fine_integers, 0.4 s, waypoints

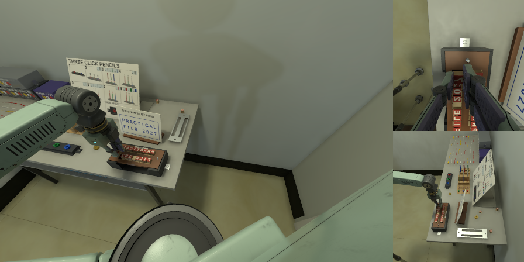R 637 132 880, 5 3 -100, 83 -56 3, 15. Base. Camera 228 -32 1345, 61 -27 -75, -41 -91 0
63700,13219,88041,-27745,-14674,-978,1493,0,0,0

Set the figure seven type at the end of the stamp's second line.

63454,13211,86549,-27781,-14689,-1090,15,-4,-11,0
